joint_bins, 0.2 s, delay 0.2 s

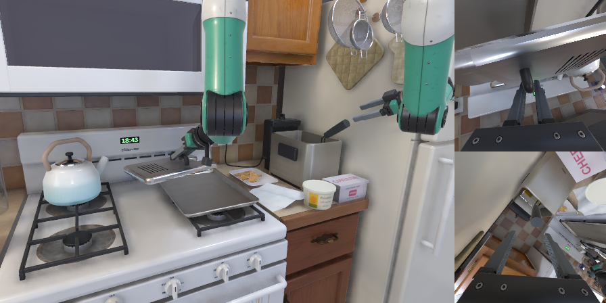R joints 20 21 90 -115 87 81, 469 -136 334, 49 79 -37, -82 27 -50, 62. L joints 25 -35 120 -48 -51 53, 148 421 182, 29 77 -57, -88 45 16, 16. Torso joints 641. Base. Camera -652 -79 446, 90 36 -25, 38 -93 2

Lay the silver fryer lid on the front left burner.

128 128 128 128 128 128 198 173 126 124 129 144 124 1 128 128 128 128
